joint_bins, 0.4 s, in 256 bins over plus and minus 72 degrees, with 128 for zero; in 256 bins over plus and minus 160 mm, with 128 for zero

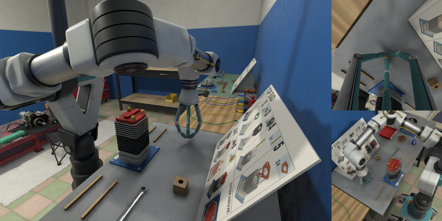R joints 114 3 -106 89 -72 76 -24, 449 156 38, 0 0 -100, 27 -96 0, 9, tips 0 -11 199, 9 5 199, -9 5 199. Torso joints 260. Camera 611 -451 392, -37 86 -36, 92 39 -2

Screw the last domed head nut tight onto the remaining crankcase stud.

133 135 138 136 132 138 88 0 128 128 128 128 128 128 128 128 128 128
